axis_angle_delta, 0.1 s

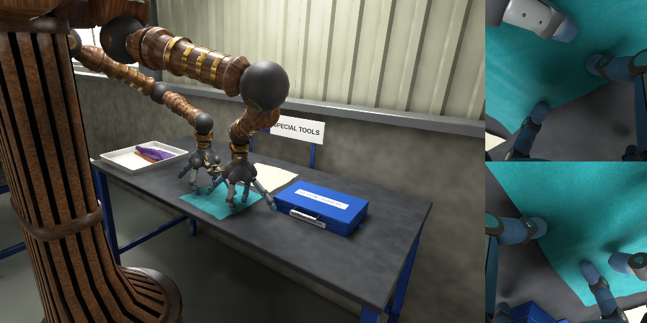R 394 -391 17, -1 0 -100, 95 30 -1, 66, tips 0 -45 178, 141 0 162, 0 41 177, -140 0 162. L 393 -193 18, 0 0 -100, -98 -18 0, 74, tips 0 47 179, 146 0 157, 0 -46 178, -146 0 157. Base. Camera -352 -1090 579, 69 63 -36, 68 -74 1

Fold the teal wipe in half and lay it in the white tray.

right position: 0.1 0.0 -0.3; rotation: 0.50 -0.83 -0.23 0.5; gripper: 2.7; thumb: 0.0 2.1 -0.8; index: -0.8 0.0 0.6; middle: 0.0 -2.6 -1.1; ring: 0.8 0.0 0.5
left position: 0.0 0.0 -0.4; rotation: 0.49 -0.77 0.41 0.1; gripper: 5.8; thumb: 0.0 -1.0 0.0; index: 0.0 0.0 0.0; middle: 0.0 0.9 0.1; ring: 0.0 0.0 0.0
base: 0.0 0.0 0.0
